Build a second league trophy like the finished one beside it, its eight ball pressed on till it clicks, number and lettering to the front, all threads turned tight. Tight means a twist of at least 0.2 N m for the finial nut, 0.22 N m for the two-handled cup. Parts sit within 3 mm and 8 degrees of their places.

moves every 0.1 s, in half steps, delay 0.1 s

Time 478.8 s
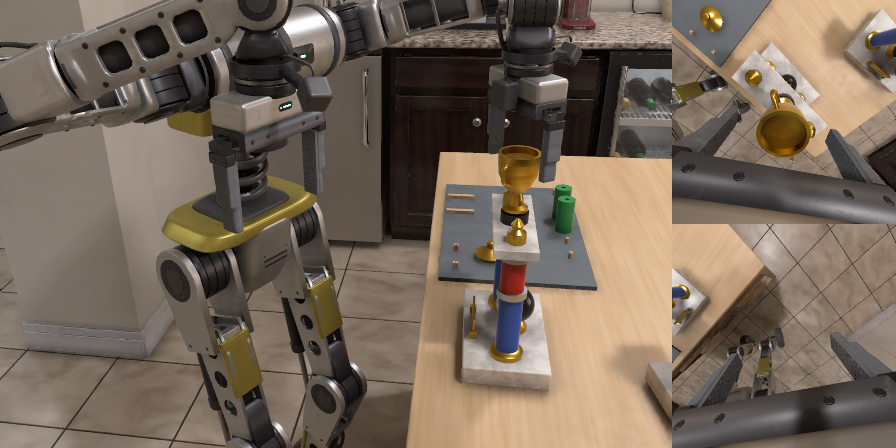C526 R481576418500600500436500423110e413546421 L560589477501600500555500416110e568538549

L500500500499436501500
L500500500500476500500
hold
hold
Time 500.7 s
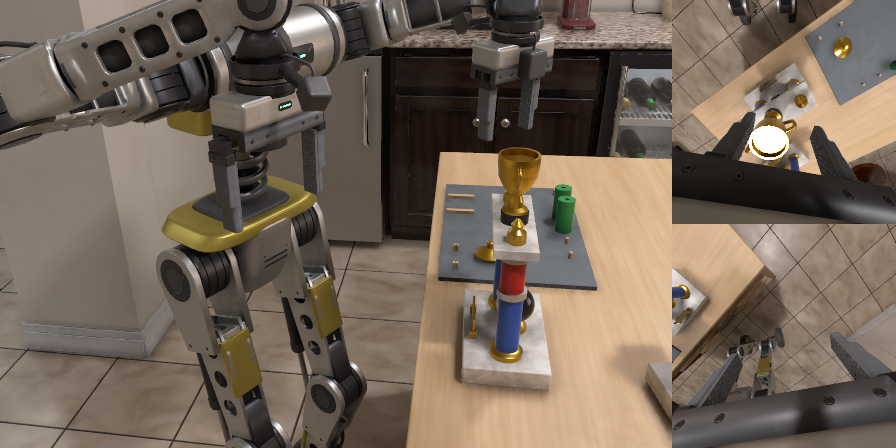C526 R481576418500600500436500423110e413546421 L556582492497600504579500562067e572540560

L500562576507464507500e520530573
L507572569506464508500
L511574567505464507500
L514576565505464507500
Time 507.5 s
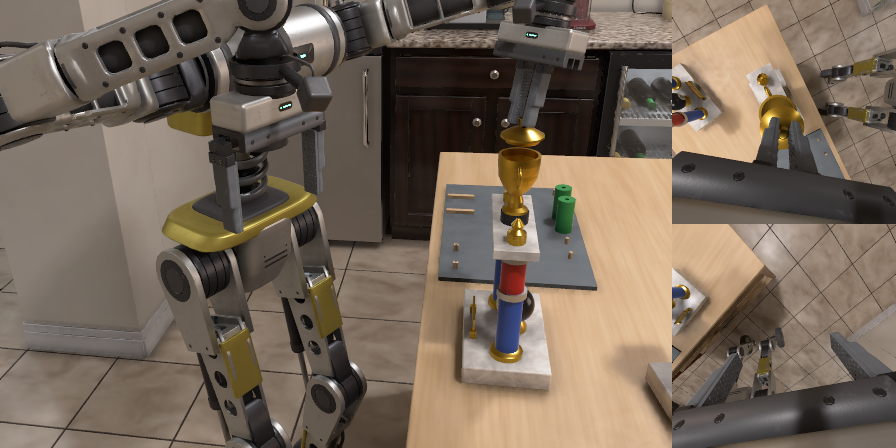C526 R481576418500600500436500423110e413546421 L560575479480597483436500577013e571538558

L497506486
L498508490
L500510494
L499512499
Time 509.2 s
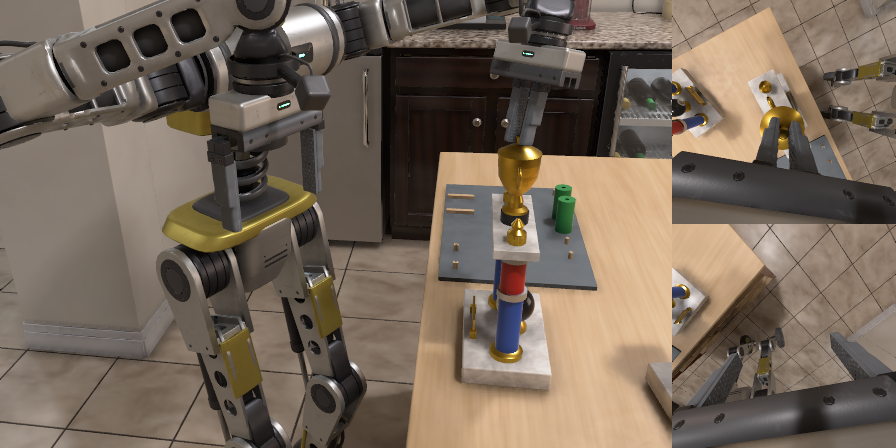C526 R481576418500600500436500423110e413546421 L559580476481596481435502576013e571540557

hold
L500516500
L500502500
L500496500
L500494500
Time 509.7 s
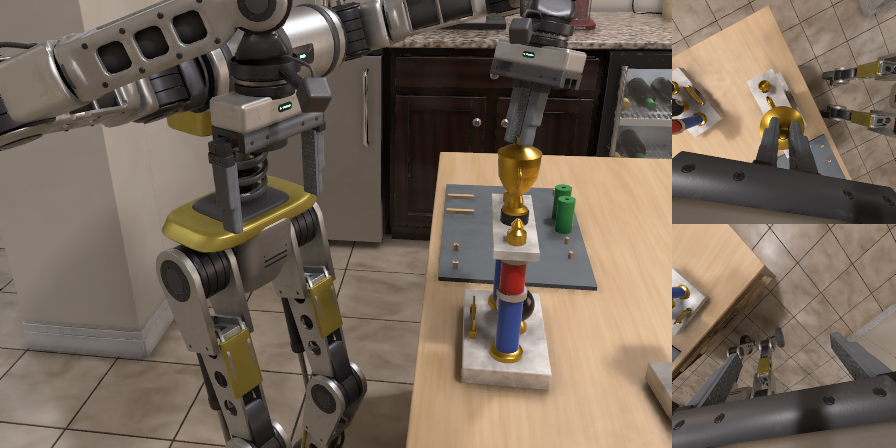C526 R481576418500600500436500423110e413546421 L559580476480597483436500576013e571540556

hold
hold
hold
L500494500500500500513
hold
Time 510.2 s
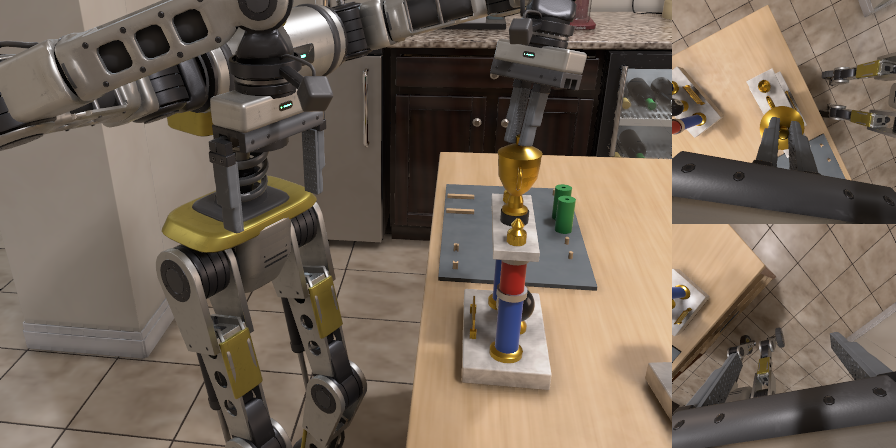C526 R481576418500600500436500423110e413546421 L559580476480597483435501576026e571540556

hold
hold
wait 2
L497468506
L492438514500500500534
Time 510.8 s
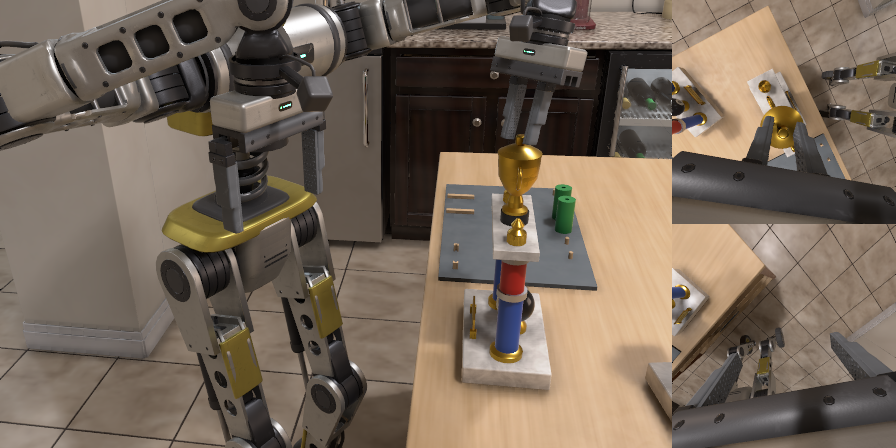C526 R481576418500600500436500423110e413546421 L559579476480597483436500576026e571539556

L474440544
L456462574e507478566
L447476590e508484580
L446480592e505490580
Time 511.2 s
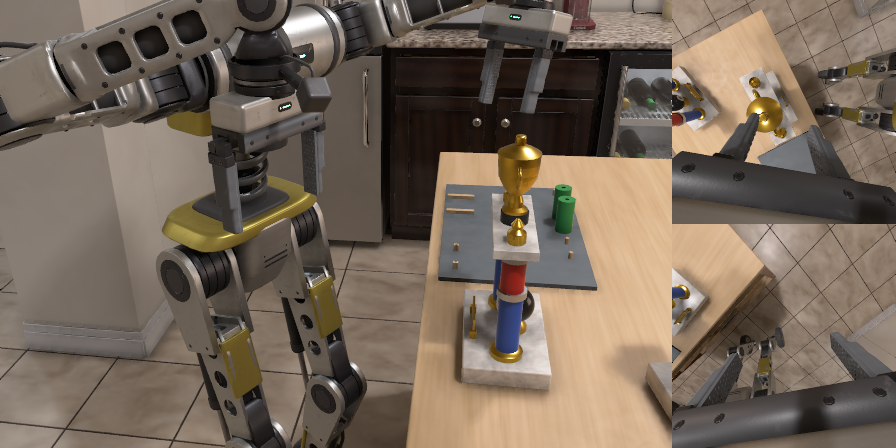C526 R481576418500600500436500423110e413546421 L553568487481597483435501576060e572534568

L450484581
L458486570
L475494542
hold
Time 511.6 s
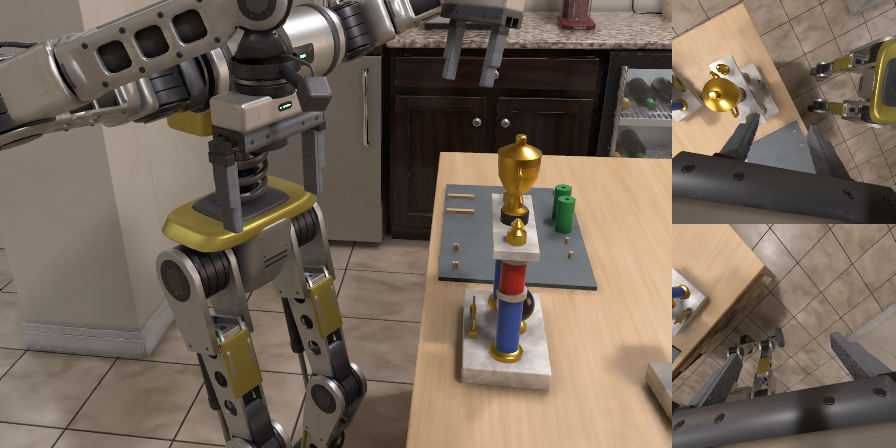C526 R481576418500600500436500423110e413546421 L543565504481597483435501576060e572533580

hold
hold
hold
hold
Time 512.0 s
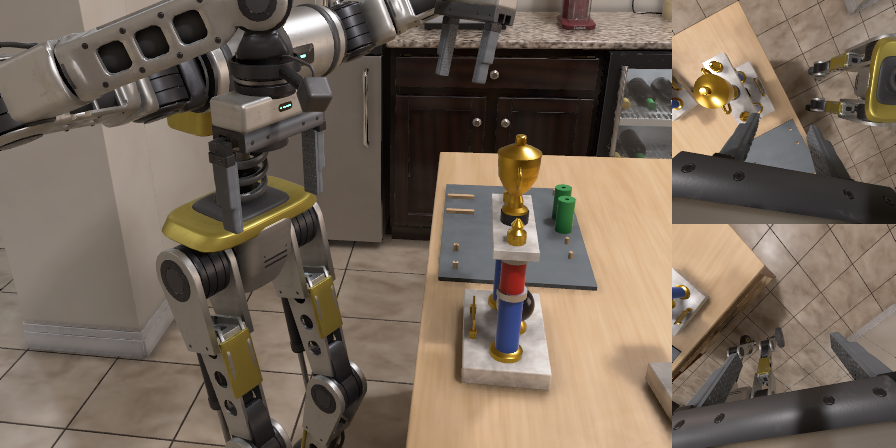C526 R481576418500600500436500423110e413546421 L543565504481597483435500576060e572533580

L500500500
hold
hold
hold
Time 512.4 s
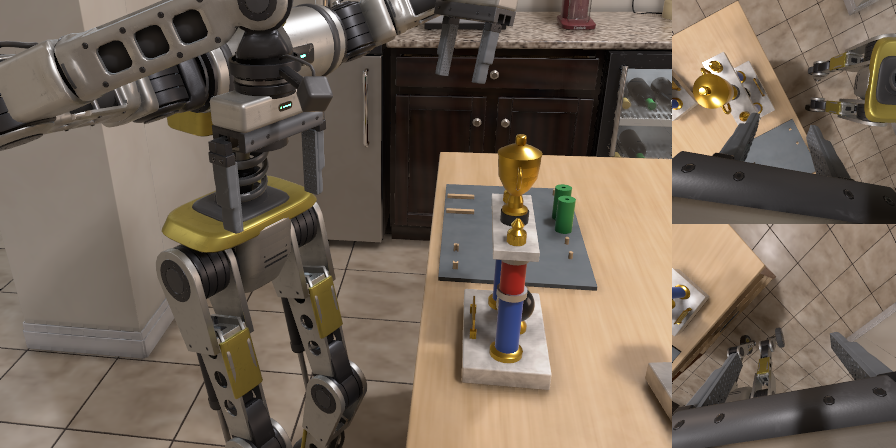C526 R481576418500600500436500423110e413546421 L543565504480597483436500576060e572533580

hold
hold
hold
hold
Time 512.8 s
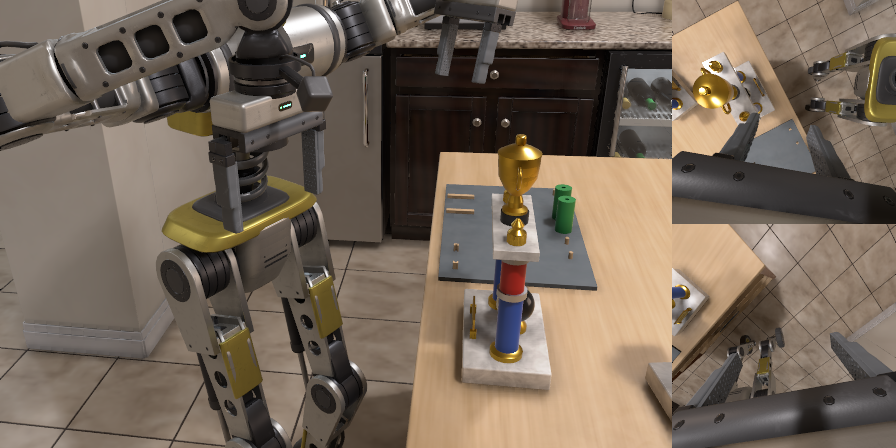C526 R481576418500600500436500423110e413546421 L543565504480597483436500576060e572533580

done
